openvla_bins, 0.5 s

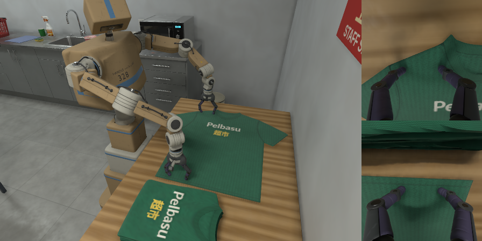R -14 267 1083, 4 83 56, -94 -15 29, 70, tips 0 -44 146, 0 43 146. L 186 -62 1554, 4 82 57, 94 16 -29, 69, tips 0 44 146, 0 -42 146. Base. Camera 845, -4 -83 -56

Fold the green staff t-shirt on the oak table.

128 128 128 128 128 128 104 128 133 128 128 124 129 128 128 128 128 128 128 121 128 124 128 128 132 128 128 128 128
